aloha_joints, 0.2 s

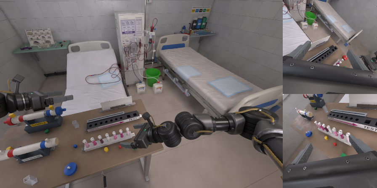R joints 71 20 -97 122 -25 -32 -84, 397 103 169, 17 81 -55, 92 -33 -20, 110. L joints -8 62 41 130 -66 3 -79, 465 417 334, 77 -50 -40, -43 -87 25, 110. Torso joints 854. Base. Camera 134 12 678, 74 10 -66, 13 -99 0
[-0.131, 1.081, 0.714, 2.262, -1.147, 0.044, -1.374, 1.00, 1.236, 0.358, -1.696, 2.130, -0.428, -0.555, -1.465, 1.00, 0.854, 0.000, 0.000, 0.000]

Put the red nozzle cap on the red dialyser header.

[-0.130, 1.082, 0.714, 2.262, -1.147, 0.045, -1.372, 1.00, 1.263, 0.293, -1.684, 2.126, -0.491, -0.596, -1.530, 1.00, 0.854, 0.000, 0.000, 0.000]
